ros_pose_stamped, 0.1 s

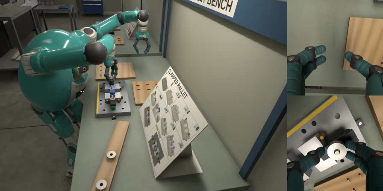R 306 67 90, 0 1 -100, 8 100 1, 38, tips 0 -28 145, 12 27 147, -12 27 147. L 418 345 176, -1 0 -100, -90 -44 1, 36, tips 0 28 146, 12 -26 146, -12 -26 147. Base. Camera 769 -869 663, -21 80 -56, 96 28 3
right_pose: {position: {x: 0.3057, y: 0.0667, z: 0.0903}, orientation: {x: -0.038, y: -0.999, z: -0.003, w: 0.003}}
right_gripper: {position: 0.0377}
right_thumb: {thumb_x: 0.0000, thumb_y: -0.0279, thumb_z: 0.1453}
right_index: {index_x: 0.0115, index_y: 0.0270, index_z: 0.1468}
right_middle: {middle_x: -0.0115, middle_y: 0.0270, middle_z: 0.1467}
left_pose: {position: {x: 0.4180, y: 0.3451, z: 0.1763}, orientation: {x: 0.850, y: -0.527, z: -0.004, w: 0.003}}
left_gripper: {position: 0.0361}
left_thumb: {thumb_x: 0.0000, thumb_y: 0.0276, thumb_z: 0.1461}
left_index: {index_x: 0.0115, index_y: -0.0257, index_z: 0.1463}
left_middle: {middle_x: -0.0115, middle_y: -0.0256, middle_z: 0.1469}
base: {forward: 0.0000, left: 0.0000, turn_left: 0.000}

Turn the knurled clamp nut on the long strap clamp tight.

right_pose: {position: {x: 0.3067, y: 0.0676, z: 0.0904}, orientation: {x: 0.210, y: -0.978, z: -0.003, w: -0.001}}
right_gripper: {position: 0.0380}
right_thumb: {thumb_x: 0.0000, thumb_y: -0.0285, thumb_z: 0.1453}
right_index: {index_x: 0.0115, index_y: 0.0266, index_z: 0.1467}
right_middle: {middle_x: -0.0115, middle_y: 0.0268, middle_z: 0.1467}
left_pose: {position: {x: 0.4181, y: 0.3449, z: 0.1759}, orientation: {x: 0.850, y: -0.527, z: -0.004, w: 0.003}}
left_gripper: {position: 0.0368}
left_thumb: {thumb_x: 0.0000, thumb_y: 0.0277, thumb_z: 0.1460}
left_index: {index_x: 0.0115, index_y: -0.0258, index_z: 0.1463}
left_middle: {middle_x: -0.0115, middle_y: -0.0257, middle_z: 0.1469}
base: {forward: -0.0001, left: -0.0001, turn_left: 0.000}
